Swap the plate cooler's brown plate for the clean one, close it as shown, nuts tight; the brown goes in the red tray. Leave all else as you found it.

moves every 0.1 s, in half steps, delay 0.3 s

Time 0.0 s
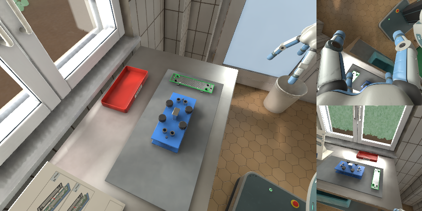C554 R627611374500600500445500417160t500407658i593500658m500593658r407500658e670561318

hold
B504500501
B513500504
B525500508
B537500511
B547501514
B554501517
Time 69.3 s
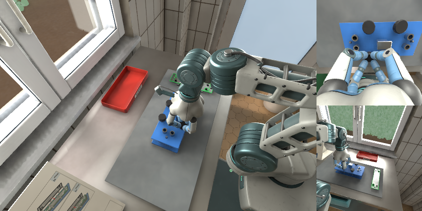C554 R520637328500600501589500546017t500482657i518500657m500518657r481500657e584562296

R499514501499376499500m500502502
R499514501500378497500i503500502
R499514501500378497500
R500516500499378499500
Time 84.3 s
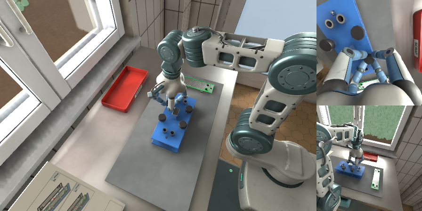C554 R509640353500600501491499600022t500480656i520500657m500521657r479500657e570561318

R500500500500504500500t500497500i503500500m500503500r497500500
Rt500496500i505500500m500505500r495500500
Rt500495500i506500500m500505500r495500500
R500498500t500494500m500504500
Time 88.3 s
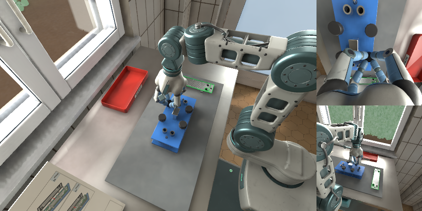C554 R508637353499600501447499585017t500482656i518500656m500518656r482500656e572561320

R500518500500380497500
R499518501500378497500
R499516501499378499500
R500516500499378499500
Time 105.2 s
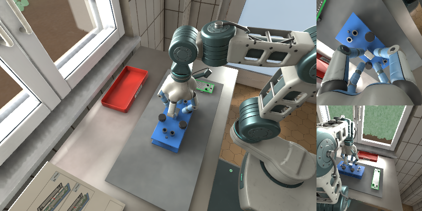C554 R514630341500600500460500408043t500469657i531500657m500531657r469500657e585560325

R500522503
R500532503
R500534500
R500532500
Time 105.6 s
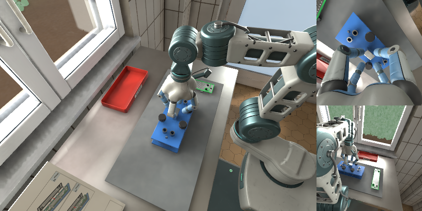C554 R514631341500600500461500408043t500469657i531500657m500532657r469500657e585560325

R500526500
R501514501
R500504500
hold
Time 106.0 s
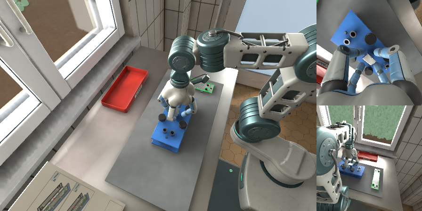C554 R514638341500600500461500408043t500469657i531500657m500532657r469500657e584560325

R500500500t500504500i496500500m500495500r504500500
hold
Rt500504500m500495500r504500500
Rt500504500i496500500m500495500r504500500
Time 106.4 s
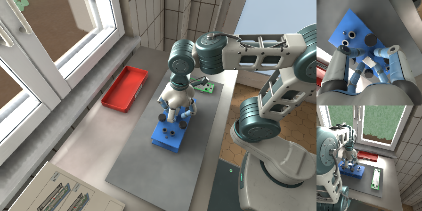C554 R514640341500600500461500408043t500469657i531500657m500531657r469500657e583560325

Rt500504500m500495500r504500500
Rt500504500i496500500m500495500r504500500
Rt500504500i496500500m500500499r504500500
Rt500499500m500501499r504500500
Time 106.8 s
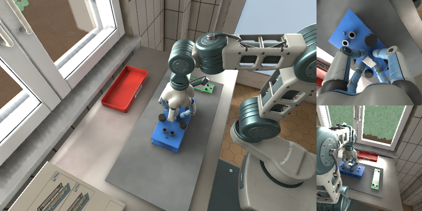C554 R514640341500600500461500408031t500476657i525500657m500525658r475500657e583560325

Ri496500501r504500501
Ri496500501r504500501
Ri496500500r505500500
Ri494500500r506500500
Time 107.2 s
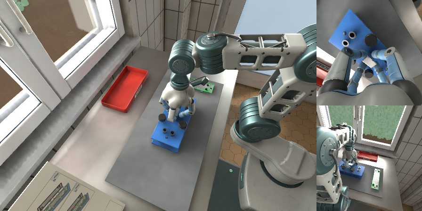C554 R514640341500600500461500408031t500476657i521500657m500526657r479500657e584560325

Ri494500499r506500499
Ri495500500r506500500
Rt500505498i493500496m500493497r508500496
Rt500516492i476500485m500476488r524500484
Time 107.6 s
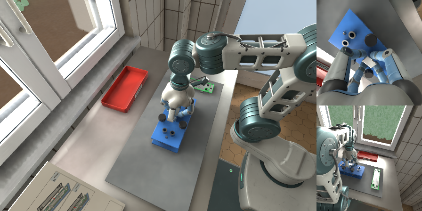C554 R514640341500600500461500408032t500475657i516500658m500526657r484500658e583560325

Rt500525486i463500472m500463477r537500471
Rt500526484i460500467m500460472r541500466
hold
R500492500r540500467
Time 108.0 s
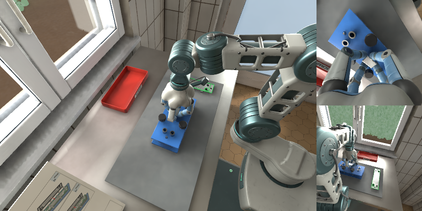C554 R514640341500600500461500408026t500478656i514500657m500524656r487500657e583560325

R500486500
R500482500
R501482499
R500486500
R500490500
R500488500
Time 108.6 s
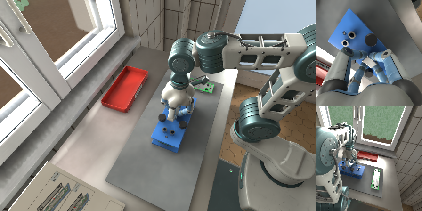C554 R514639341500600500461500408025t500479655i513500657m500523656r487500657e584560325

hold
hold
R501480499
R501464499
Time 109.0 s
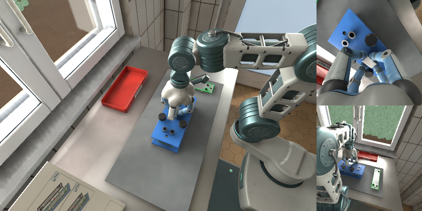C554 R514637341500600500461500408025t500479655i513500657m500523656r487500657e584560325

R498450493500496500500
R495448487500488500500
R490464473500478500500
R485484464500468500500
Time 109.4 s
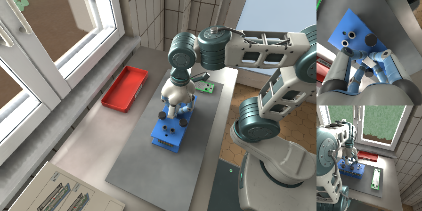C554 R514633341500600500461500408025t500479655i513500657m500523656r487500657e585560325

R482494458500464500500
R483496457500464500500
R483496457500462500500
R483496457500462500500
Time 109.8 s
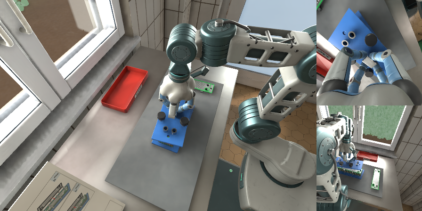C554 R512627336500600500476500403025t500479655i513500657m500523656r487500657e583560324

R483496457500464500500
R485496458499464501500
R483494457499462501500
R483494457500462500500
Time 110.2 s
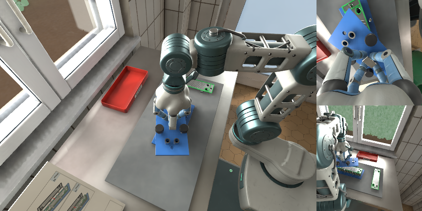C554 R508628327500600500504500400025t500479655i513500657m500523656r487500657e580560323

R483496457500464500500
R483496457500464500500
R484496459500464500500
R484496459500464500500
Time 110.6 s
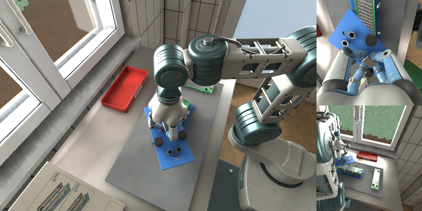C554 R504628317500600500531500405025t500479655i513500657m500523656r487500657e576560321

R483494457499462501500t500524486m500460471
R483494457499462501500
R483494457500464500500
R483496457500464500500
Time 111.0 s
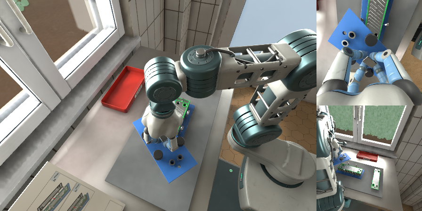C554 R500628308500600501556500417025t500479655i513500657m500523656r487500657e571561319

R483496457499464501500
R485496458499464501500
R485506458500464500500
R485520464500468500500
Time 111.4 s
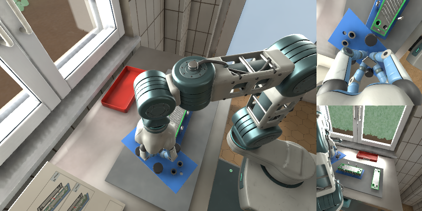C554 R496628299500600500576500436025t500479655i513500657m500523656r487500657e566561316

R491552478500480500500
R498576493
R503570500
R503548503
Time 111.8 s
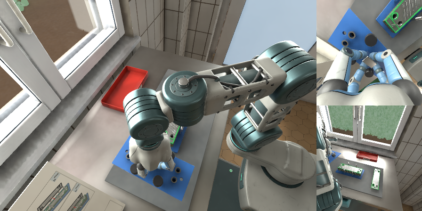C554 R492631290500600500591500458025t500479655i513500657m500523656r487500657e561562312

R503528503
R501520501
R500516500
R503512500
